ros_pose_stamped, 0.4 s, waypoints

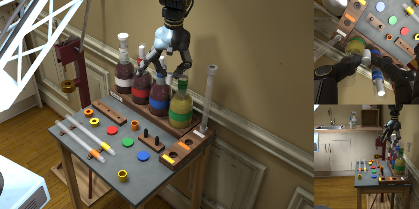R 744 -135 305, 0 3 -100, -32 95 3, 17, tips 0 -22 175, 30 102 173, 0 18 177, -30 105 172. Camera -108 -548 935, 68 37 -63, 49 -87 1
pose: {position: {x: 0.7444, y: -0.1352, z: 0.3053}, orientation: {x: -0.163, y: 0.986, z: 0.014, w: 0.005}}
gripper: {position: 0.0167}
thumb: {thumb_x: 0.0000, thumb_y: -0.0221, thumb_z: 0.1755}
index: {index_x: 0.0303, index_y: 0.1024, index_z: 0.1730}
middle: {middle_x: 0.0000, middle_y: 0.0179, middle_z: 0.1773}
ring: {ring_x: -0.0303, ring_y: 0.1050, ring_z: 0.1722}

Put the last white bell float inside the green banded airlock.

pose: {position: {x: 0.8050, y: -0.1541, z: 0.3644}, orientation: {x: -0.213, y: 0.977, z: 0.016, w: 0.001}}
gripper: {position: 0.0021}
thumb: {thumb_x: 0.0000, thumb_y: -0.0162, thumb_z: 0.1735}
index: {index_x: 0.0303, index_y: 0.0969, index_z: 0.1751}
middle: {middle_x: 0.0000, middle_y: 0.0085, middle_z: 0.1742}
ring: {ring_x: -0.0303, ring_y: 0.1082, ring_z: 0.1701}
